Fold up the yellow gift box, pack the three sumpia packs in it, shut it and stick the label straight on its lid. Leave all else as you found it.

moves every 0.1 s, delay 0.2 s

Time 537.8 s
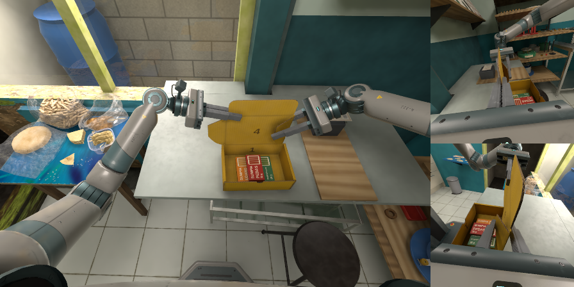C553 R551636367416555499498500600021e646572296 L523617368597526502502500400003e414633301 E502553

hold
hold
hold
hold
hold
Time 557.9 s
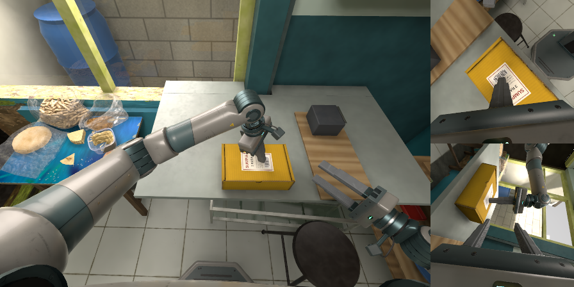C553 R577630325438511578485401503070e646600195 L545652349531595498446516418000e448613326 E502553

L515518499
L504518499
L498507499
L491484498
L481465497500499499540
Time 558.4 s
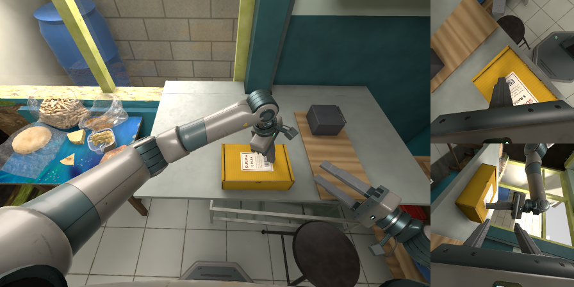C553 R577630325437512577485401503070e646600195 L553655349531595498446516418000e454613325 E502553

L463455495500498498540
L446459492500498497540
L434467489499498496530
L429471489499498496500
L428473489499498496500
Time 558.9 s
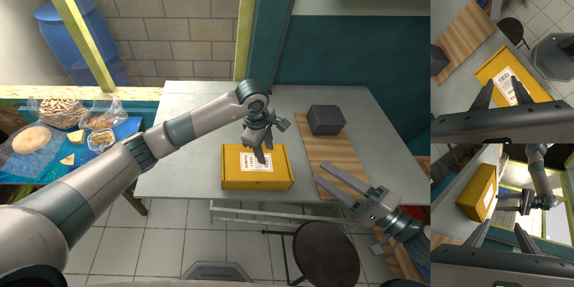C553 R577630325437511577485401503070e646600195 L540642347533594499448517417065e439611327 E502553

L428473489499497496500
L428474489499497496500e425485491
L432475489499498496500e427481490
L450482492e447483492
L472490494e472491495
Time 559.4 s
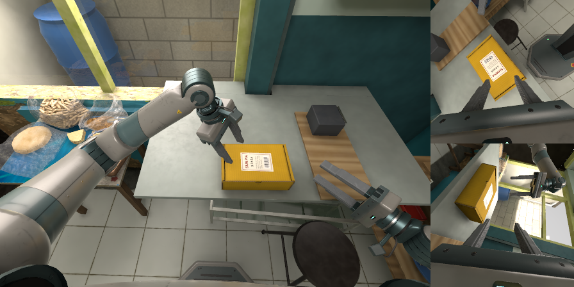C553 R578630325437512577485401503070e646600195 L512631344539592500452520414070e410609323 E502553

hold
hold
hold
hold
hold
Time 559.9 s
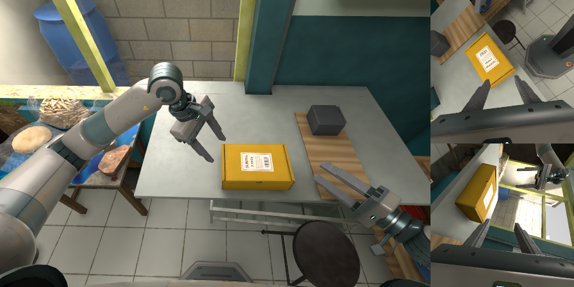C553 R578630325438512577485401503070e646600195 L503628342541591499453520414070e403607322 E502553

hold
R498500499 L498499498
hold
hold
hold
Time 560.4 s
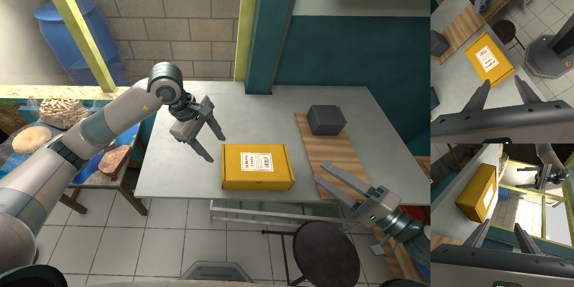C553 R578630325437512577485401503070e646600195 L502628342541591499453520414070e403607322 E502553

hold
hold
hold
hold
hold
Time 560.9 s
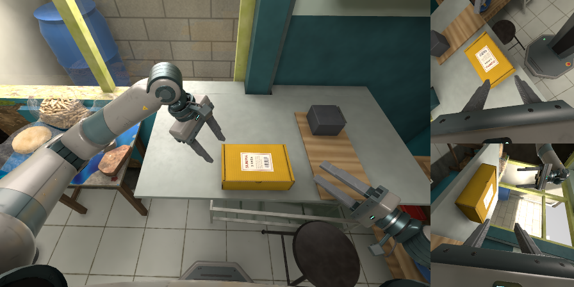C553 R578630325438512577485401503070e646600195 L502628342541591499453520414070e403607322 E502553

hold
hold
hold
hold
hold
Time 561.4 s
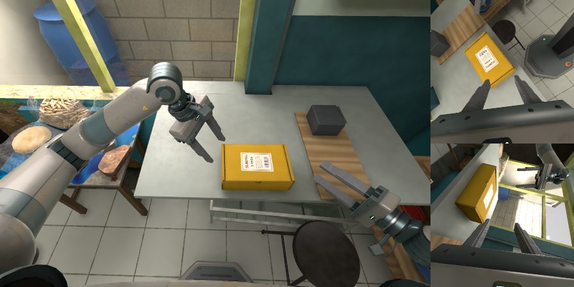C553 R578630325438512577485401503070e646600195 L502628342541591499453520414070e403607322 E502553

done
